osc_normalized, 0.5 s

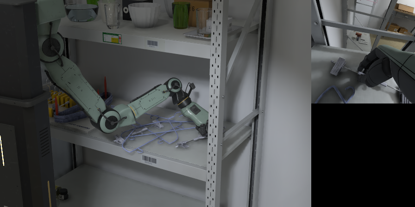R 622 -423 23, 35 -13 -93, -40 -92 -2, 7, tips 19 42 149, 31 68 150, 8 67 149, -14 52 68. Base. Camera -1274 -1101 901, 84 41 -35, 44 -90 -1

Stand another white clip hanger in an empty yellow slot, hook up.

[0.000, 0.000, 0.000, 0.000, 0.000, 0.000, 0.69, 0.000, -0.036, 0.000, 0.001, 0.037, 0.001, 0.000, 0.051, 0.001, 0.007, -0.019, 0.051, 0.000, 0.000, 0.000]
